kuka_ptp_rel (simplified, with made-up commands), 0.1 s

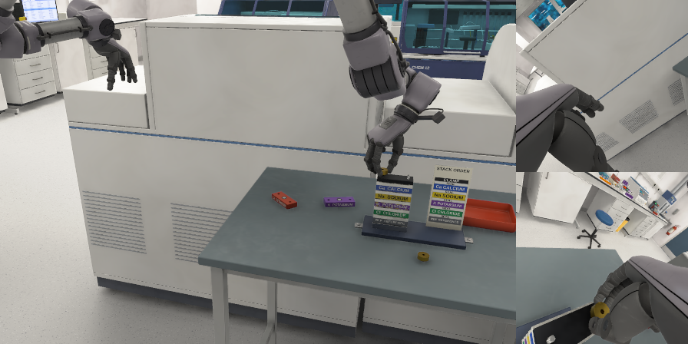R joints 16 20 66 46 -109 -133, 368 -376 177, 1 0 -100, -61 80 0, 18, tips 15 31 124, 22 63 125, 5 65 125, -12 43 55, -28 41 51. L joints -21 44 126 25 -62 28, 397 395 359, 0 0 -100, -100 0 0, 96, tips 15 12 123, 26 -105 124, 5 -106 125, -16 -106 122, -40 -102 103. Torso joints 788. Base. Camera -784 -376 628, 89 26 -38, 28 -96 -1

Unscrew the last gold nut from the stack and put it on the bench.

R: PTP_REL {A1 -0.17, A2 0.07, A3 0.42, A4 0.17, A5 -0.17, A6 0.21}
R: GRIP(3.5)
R: SET_index({index_x 0.0, index_y 1.0, index_z 0.2})
R: SET_middle({middle_x 0.0, middle_y 0.9, middle_z 0.0})
L: PTP_REL {A1 -0.01, A2 0.05, A3 -0.01, A4 0.02, A5 0.03, A6 0.03}
